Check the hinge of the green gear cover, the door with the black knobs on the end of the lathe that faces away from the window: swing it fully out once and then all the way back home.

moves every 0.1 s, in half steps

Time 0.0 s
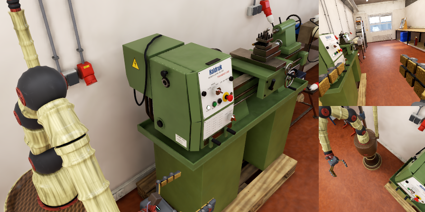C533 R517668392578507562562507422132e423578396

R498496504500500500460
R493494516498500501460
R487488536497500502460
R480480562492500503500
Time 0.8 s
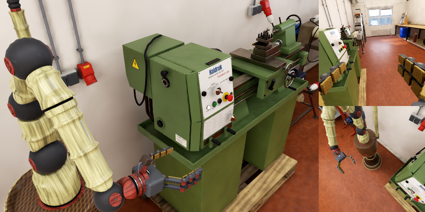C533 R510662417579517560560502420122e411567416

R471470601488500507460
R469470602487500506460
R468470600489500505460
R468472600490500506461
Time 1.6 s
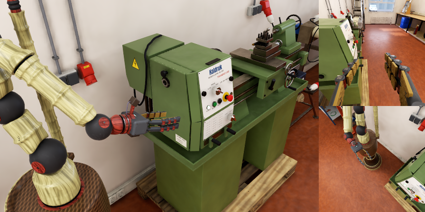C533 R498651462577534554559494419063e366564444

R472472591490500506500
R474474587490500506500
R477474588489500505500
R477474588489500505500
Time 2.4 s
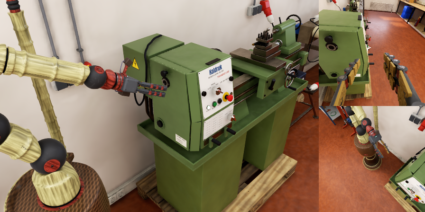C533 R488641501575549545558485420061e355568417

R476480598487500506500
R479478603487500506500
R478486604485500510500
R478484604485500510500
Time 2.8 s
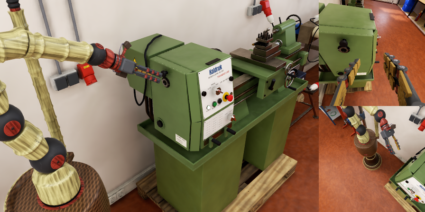C533 R484638523572558538558479421061e373561418

R479486603485500510500
R479486603484500508500
R486492601480500510500
R491500602479500511500
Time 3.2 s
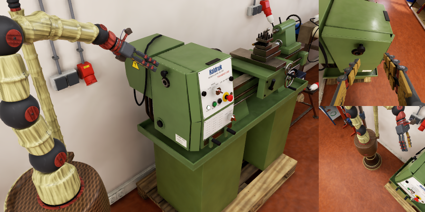C533 R481636546568568527559472424061e387558435

R503510591477500512500
R510522572475500513500
R516526544479500511500
R517524523484500508500
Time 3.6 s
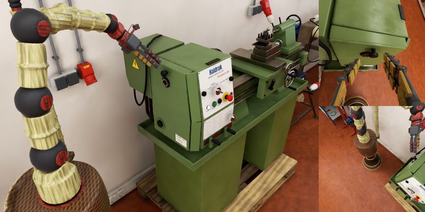C533 R484642561561578514561464429061e397560457

R509514504492500505500
R502502496498500501500
hold
R496496498
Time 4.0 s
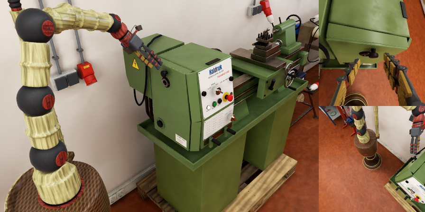C533 R485643561560579512561463430061e399560461

hold
hold
hold
R498494497
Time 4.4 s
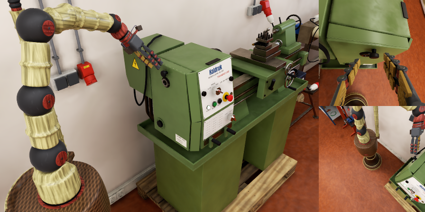C533 R485644562560579512561463430061e400561461

hold
R495494496
hold
hold
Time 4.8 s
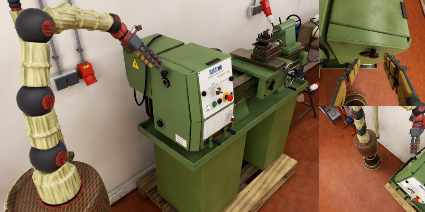C533 R485643562560579512561463430061e399561461

R512516497500502500486
R527536495
R535546495
R533540496
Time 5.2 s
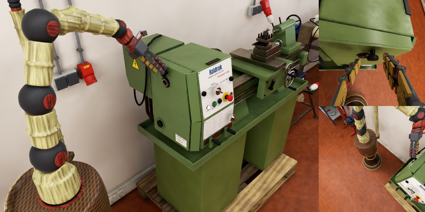C533 R491651561560579511561464430056e402562465

R524530497
R513520499
R503508498
hold
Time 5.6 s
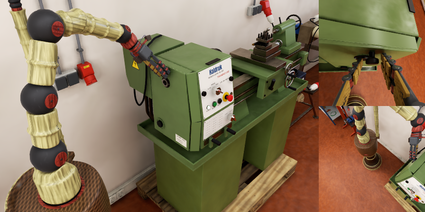C533 R495656561560579511561463430047e405563467

hold
R498496497500500500460
R499496498500500500460
R497496499502500499460
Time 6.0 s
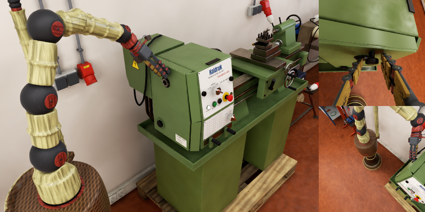C533 R495656561560579511561463430047e405563467

R496496498
R495496496500500500500
R498496497500500500460
R498496497500500500463
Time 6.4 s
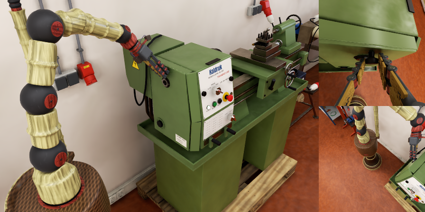C533 R495656561561579511561464429033e405563467

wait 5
R496496498
hold
hold
R490496495500504500500
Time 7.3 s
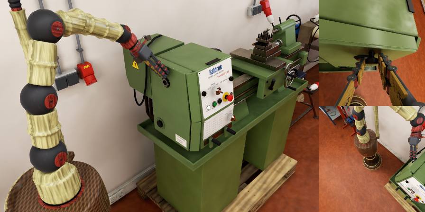C533 R495656561560579511560464429033e404563467

R485496491500510500500
R476496489500518500500
R467496485500524500500
R456496483500530500500
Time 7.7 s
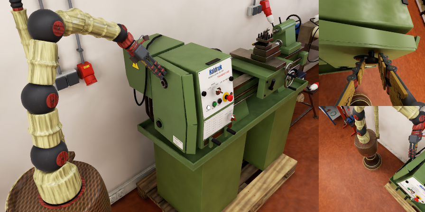C533 R490656559562578502549463421033e403563468

R452496483500532500500
R453496489501534502500
R454496491501534502500
R455496495501534502500
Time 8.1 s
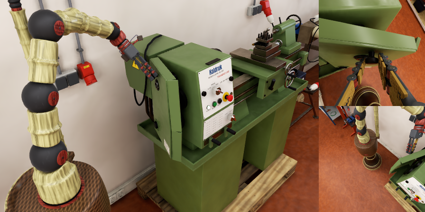C533 R480655557560578485526463411033e402565474

R456496497501534502500
R455496500501534502500
R454496503502536499500
R454498505502536499500
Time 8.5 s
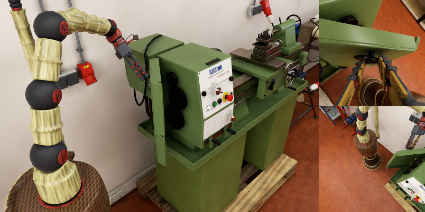C533 R471655558554578469500463407033e402568482

R453496508501534502500
R455496512501534502500
R456498513503534501500
R457498515502534499500
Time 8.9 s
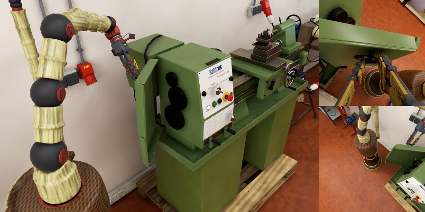C533 R462655562543578456475463410033e403573492

R460498518502534499500
R461498520501536502500
R462496522501534502500
R468498520500530500500
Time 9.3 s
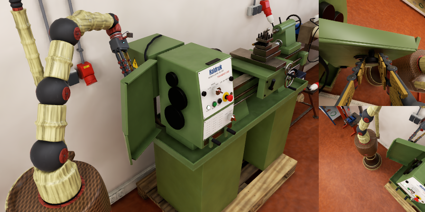C533 R454655568530578445452463420033e405580503

R472498520502526499500
R478496514503522501500
R483496511503518501500
R487496506500512500500
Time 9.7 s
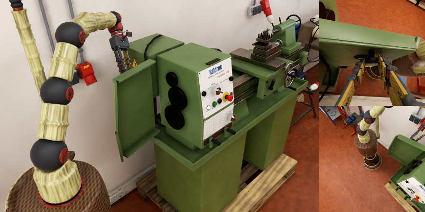C533 R451655572521578442440463429033e407585509

R488496503500508500500
hold
hold
R492496495501496502500
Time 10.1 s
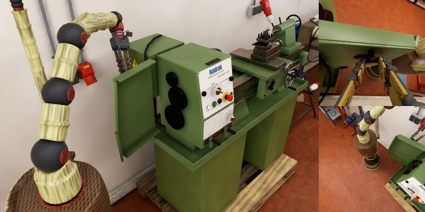C533 R451655572520578441438463430033e408587511

R498496489501488502500
R508496479500480500500
R518496468500472500500
R526496462501468502500
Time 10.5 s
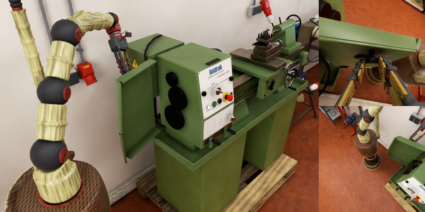C533 R453655569530579446451464420033e406582505

R530496462501466502500
R534496464498466501500
R535496469497466499500
R535496473497466499500
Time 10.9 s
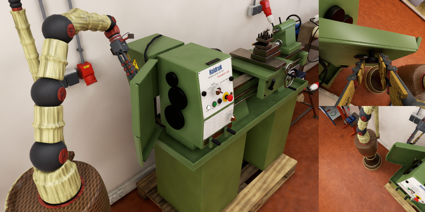C533 R461655562543579456475464410033e403574494

R536496475497464499500
R538496478497464499500
R540496482499466498500
R543496485499466498500
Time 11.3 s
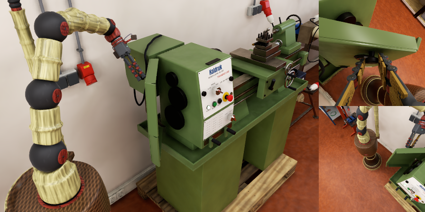C533 R470656559553579469500464407033e402569484

R544496487499464498500
R544496491500464500500
R543496494500466500500
R542496499499466498500
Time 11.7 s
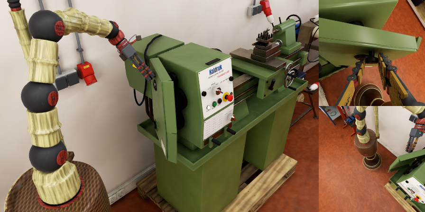C533 R479656557559579485525464410033e402566475

R542496502499464498500
R541496505499464498500
R540496508499466498500
R534496509499470498500
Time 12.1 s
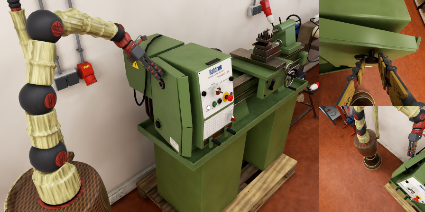C533 R489656559561579501548464420033e403564470

R530496510499474498500
R522496509501478497500
R516494507501484497500
R509494504500488500500
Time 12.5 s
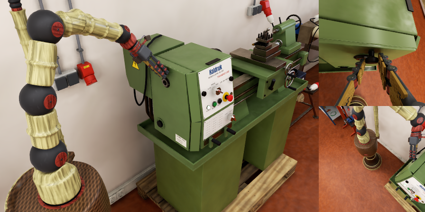C533 R494656561561579510560463429033e404563467

R503496501500492500500
R501496502
hold
hold
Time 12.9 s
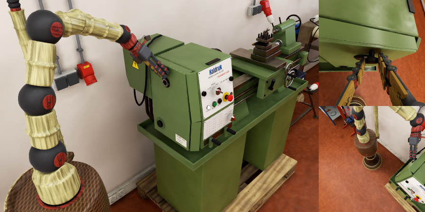C533 R494656561560579512561463430033e405563467

R501496502500498500513
hold
hold
hold
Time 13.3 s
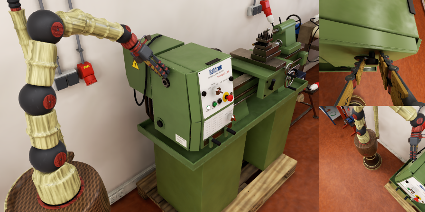C533 R495656562560579512562463431041e405563467

R498496497
hold
R490488492502500499534
R473474486502502499500
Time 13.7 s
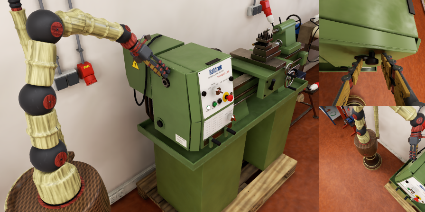C533 R494655561560579512562463431052e404563466

R450456480
R431436473
R420428467
R420424467
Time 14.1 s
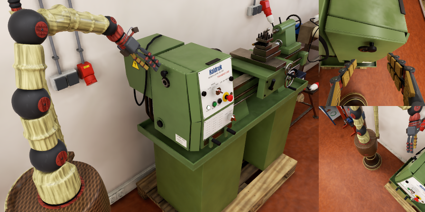C533 R479642556561578512561463430080e397560456

R428432472
R441442478
R460462485
R481482493
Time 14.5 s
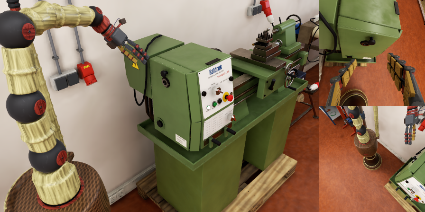C533 R469631552561578512561463430080e391558446

hold
hold
hold
R495494496
